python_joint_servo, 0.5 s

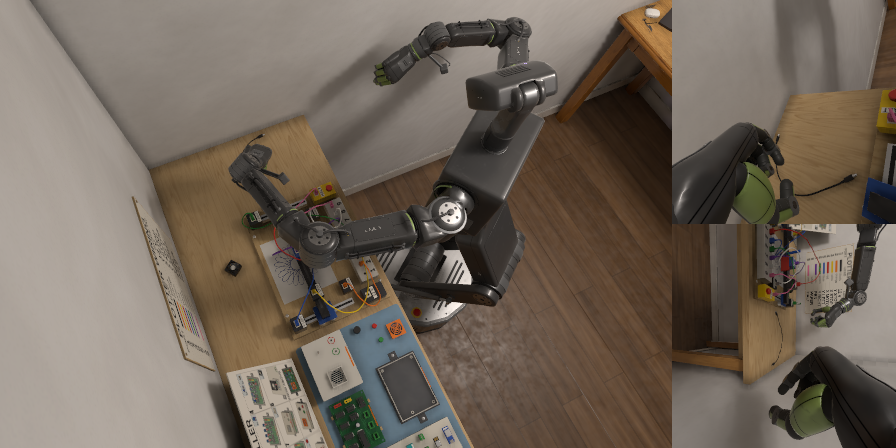R joints 40 72 -33 132 81 -52 -51, 434 -205 214, 67 -1 -74, 1 100 -1, 7, tips 15 31 124, 16 62 125, 6 44 74, -10 40 66, -21 39 60. L joints 98 49 -105 71 127 -58 -65, 582 257 166, 12 3 -99, -27 96 0, 9, tips 17 -30 107, 18 -64 108, 7 -43 74, -10 -40 66, -21 -39 60. Torso joints 456. Base. Camera 68 761 1424, 17 -34 -92, -86 -51 3
right.servo_j([0.698, 1.265, -0.569, 2.312, 1.406, -0.907, -0.886])
right.gripper.move(0.007)
right.move_thumb(0.015, 0.031, 0.124)
right.move_index(0.016, 0.062, 0.125)
right.move_middle(0.006, 0.044, 0.074)
right.move_ring(-0.010, 0.040, 0.066)
right.move_little(-0.021, 0.039, 0.060)
left.servo_j([1.714, 0.848, -1.825, 1.245, 2.221, -1.013, -1.140])
left.gripper.move(0.009)
left.move_thumb(0.017, -0.030, 0.107)
left.move_index(0.018, -0.064, 0.108)
left.move_middle(0.007, -0.043, 0.074)
left.move_ring(-0.010, -0.040, 0.066)
left.move_little(-0.021, -0.039, 0.060)
torso.move(0.456)
base.move(0.000, 0.000, 0.000)

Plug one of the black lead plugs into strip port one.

right.servo_j([0.695, 1.267, -0.569, 2.313, 1.404, -0.903, -0.885])
right.move_thumb(0.015, 0.030, 0.124)
right.move_index(0.015, 0.063, 0.125)
right.move_middle(0.006, 0.044, 0.073)
left.servo_j([1.449, 0.692, -1.788, 0.868, 2.362, -1.147, -1.430])
left.move_index(0.017, -0.064, 0.107)
left.move_middle(0.007, -0.043, 0.075)
left.move_ring(-0.010, -0.040, 0.065)
torso.move(0.458)
